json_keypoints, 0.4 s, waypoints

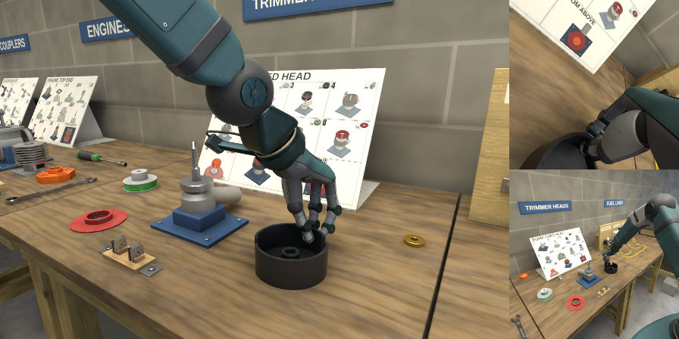R 691 -38 35, 1 -12 -99, 100 8 0, 0, tips 15 39 125, 21 52 126, 4 54 125. Base. Camera 394 -363 263, 50 82 -29, 85 -53 -2
{"arm": {"points": [690.4, -23.7, 154.5, 681.3, -38.7, 35.3, 701.3, -37.0, 35.3], "thumb": [14.8, 39.4, 124.8], "index": [20.9, 52.4, 126.2], "middle": [3.7, 54.2, 124.6]}, "base": [0.0, 0.0, 0.000]}

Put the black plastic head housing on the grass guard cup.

{"arm": {"points": [689.4, -58.2, 155.3, 680.9, -50.1, 35.5, 700.6, -53.7, 35.5], "thumb": [16.0, 47.0, 122.6], "index": [20.4, 46.1, 124.0], "middle": [3.8, 52.6, 124.0]}}
